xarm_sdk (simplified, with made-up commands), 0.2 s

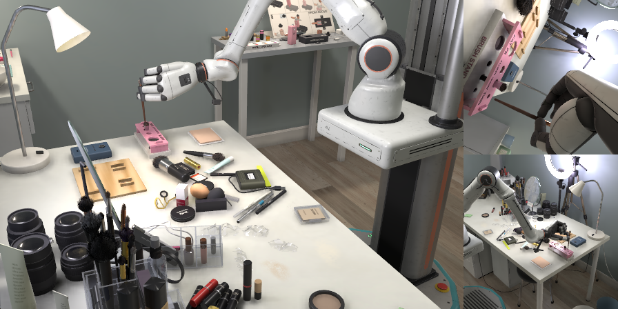R 605 -492 905, 63 -75 -22, 77 64 2, 0, tips 24 54 154, 26 77 157, 9 62 101, -14 58 90, -31 56 82. Base. Camera 1092 983 1423, -44 -78 -44, -87 49 0
arm.set_servo_cartesian([604.6, -492.1, 905.3, 176.1, 77.0, 126.1])
arm.set_gripper_position(0)
arm.move_thumb(24.4, 54.1, 154.4)
arm.move_index(26.3, 77.0, 156.9)
arm.move_middle(9.3, 61.8, 101.4)
arm.move_ring(-13.9, 57.9, 90.3)
arm.move_little(-30.6, 55.6, 81.7)
base.move(0.0, 0.0, 0.0)

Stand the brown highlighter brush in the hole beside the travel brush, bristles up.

arm.set_servo_cartesian([604.2, -491.2, 895.7, 168.9, 78.5, 119.0])
arm.set_gripper_position(3)
arm.move_thumb(24.5, 54.7, 154.4)
arm.move_index(26.3, 76.4, 156.3)
arm.move_middle(9.2, 61.6, 101.5)
arm.move_ring(-14.0, 57.5, 90.9)
arm.move_little(-30.2, 55.6, 81.9)
base.move(0.2, -0.1, 0.0)
